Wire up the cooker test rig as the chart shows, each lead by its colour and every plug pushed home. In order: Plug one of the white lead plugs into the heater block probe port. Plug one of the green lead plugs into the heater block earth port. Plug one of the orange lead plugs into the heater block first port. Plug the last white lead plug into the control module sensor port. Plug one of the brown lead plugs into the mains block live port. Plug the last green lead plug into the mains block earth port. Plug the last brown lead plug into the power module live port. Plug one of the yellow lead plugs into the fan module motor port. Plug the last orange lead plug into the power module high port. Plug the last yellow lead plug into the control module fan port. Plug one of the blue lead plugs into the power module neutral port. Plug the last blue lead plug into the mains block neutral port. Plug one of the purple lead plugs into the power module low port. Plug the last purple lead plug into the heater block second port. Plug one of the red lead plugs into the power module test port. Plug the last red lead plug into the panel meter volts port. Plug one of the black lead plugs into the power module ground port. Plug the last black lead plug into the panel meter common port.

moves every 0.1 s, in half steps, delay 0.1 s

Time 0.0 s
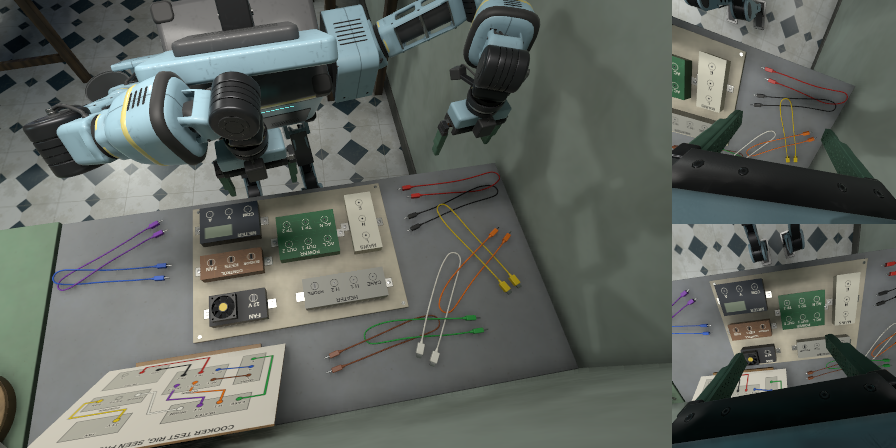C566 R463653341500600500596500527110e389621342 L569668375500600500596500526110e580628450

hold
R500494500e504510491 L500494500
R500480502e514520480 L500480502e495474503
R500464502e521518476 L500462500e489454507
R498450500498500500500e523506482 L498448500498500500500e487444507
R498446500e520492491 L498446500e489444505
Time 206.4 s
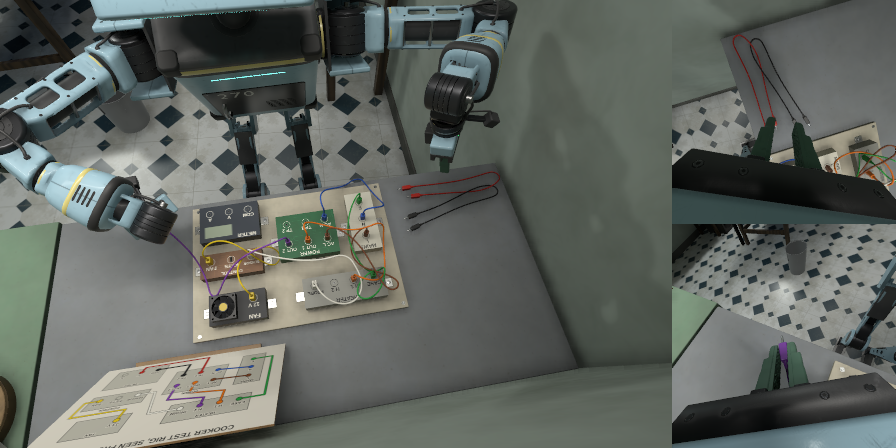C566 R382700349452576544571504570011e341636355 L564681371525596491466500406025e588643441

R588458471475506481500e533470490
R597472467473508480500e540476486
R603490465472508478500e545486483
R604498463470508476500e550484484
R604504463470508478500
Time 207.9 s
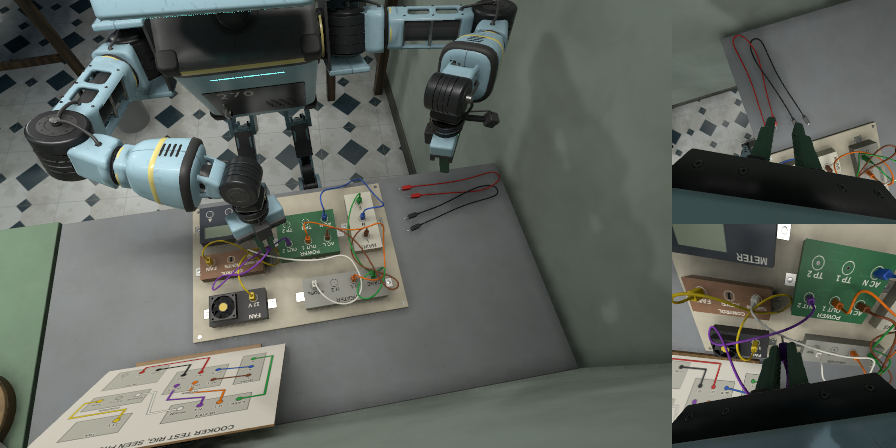C566 R465694321510595472587506549011e384631346 L564681371525596491466500406025e588643441

R604498461471506480500
R602500461473506482500
R600506462475506481500e575514511
R593522466475506481500
R577542471478504485500
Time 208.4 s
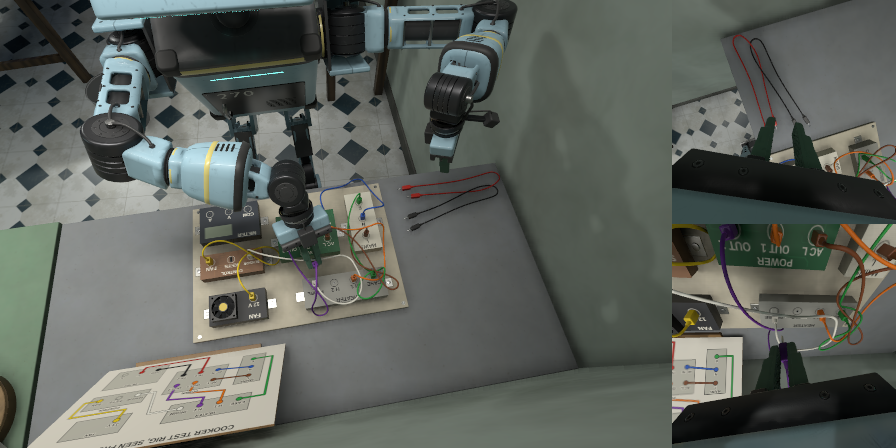C566 R492695311523583450591501542011e404635348 L565681371525596491466500406025e588643441

R545564483486502491500
R515574492
R497564497
R496546499
R498522500
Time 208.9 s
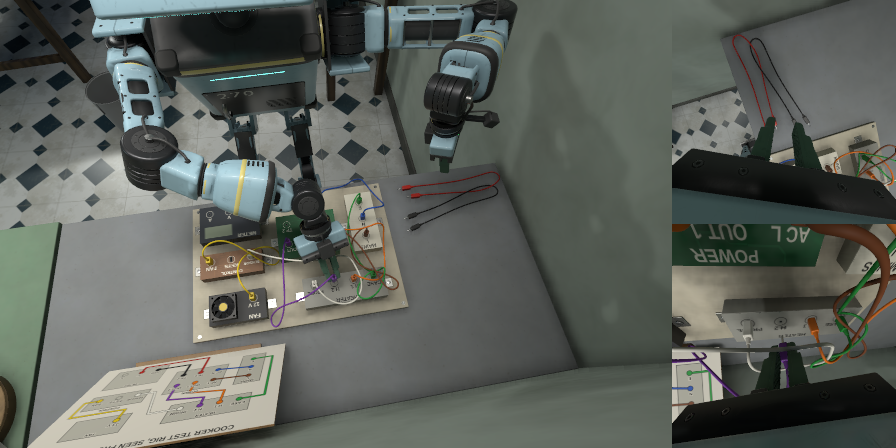C566 R498711309526579444591500541011e410645349 L564681371525596491466500406025e588643441

R500508502
hold
hold
hold
hold
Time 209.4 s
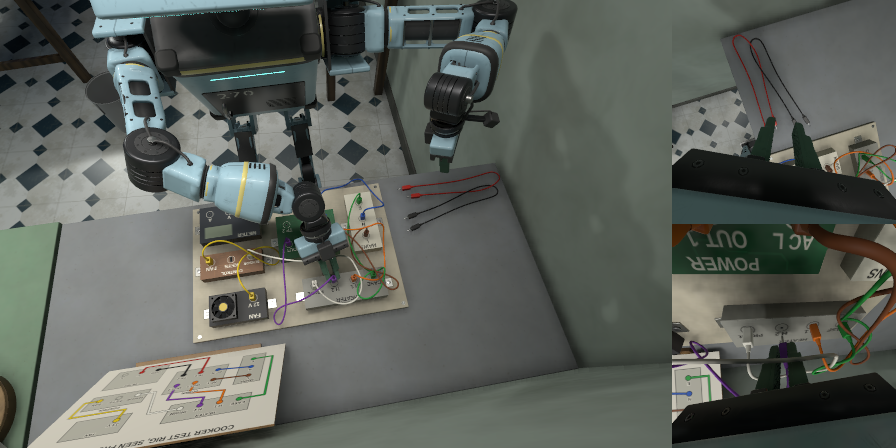C566 R498712309526579444591500541011e411645349 L564681371525596491466500406025e588643441

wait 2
R500504500
R500508500
R500510502498500500500
R500508502
R500508502
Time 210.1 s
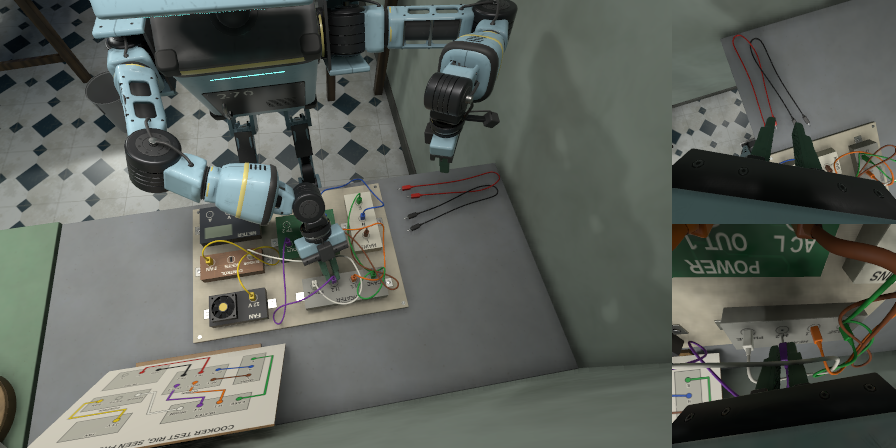C566 R498713309525579444591500541011e411646349 L564681371525596491466500406025e588643441

R500510500
R500510500
R500510500
R500510500
R500512500
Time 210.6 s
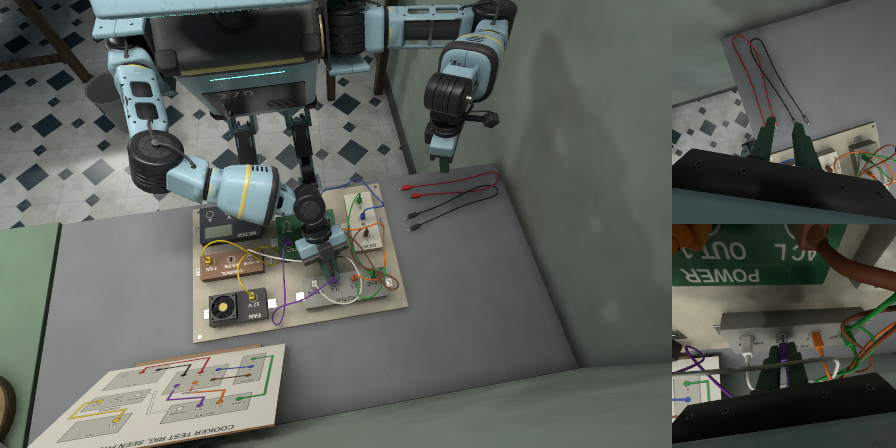C566 R498715309526578443591500541011e411648349 L564681371525596491466500406025e588643441

R498514499
R498514499
R498516499
R498514499
R498518499
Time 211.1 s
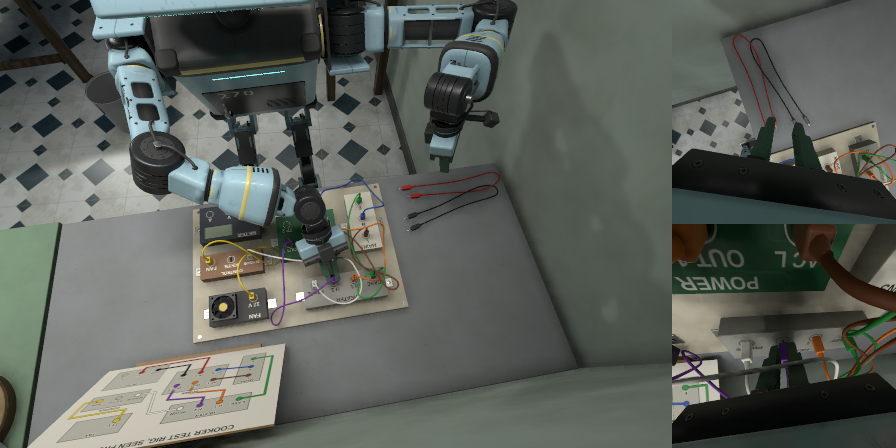C566 R498717309526578443591500542011e411649349 L564681371525596491466500406025e588643441

R498520499
R498524499
R500526498
R500502498500500500500
R500502498502500501500
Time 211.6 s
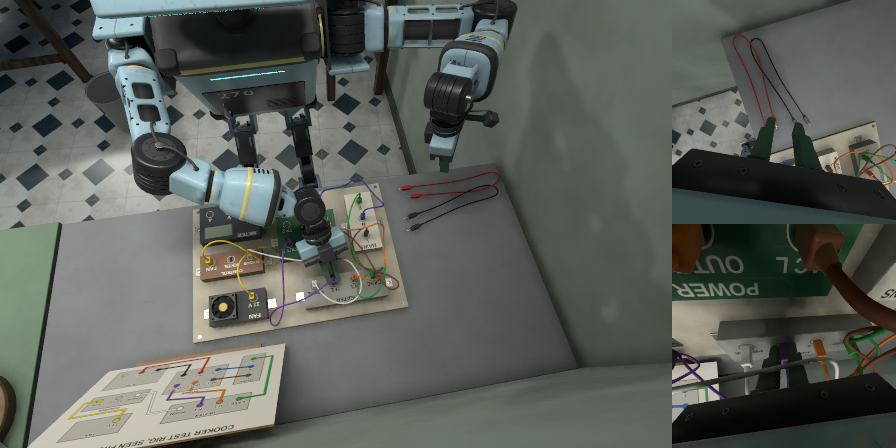C566 R498719309526578443591500542011e412650349 L564681371525596491466500406025e588643441

hold
hold
hold
hold
R500502498500502500514
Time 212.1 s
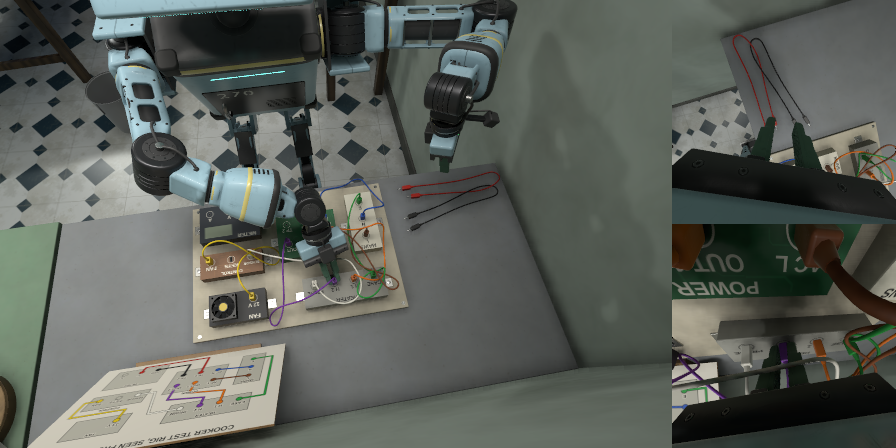C566 R498719309526578443591500542011e412649349 L564681371525596491466500406025e588643441

R498502499
hold
hold
L500500500500500500521
R499486504 L499508504500484498500
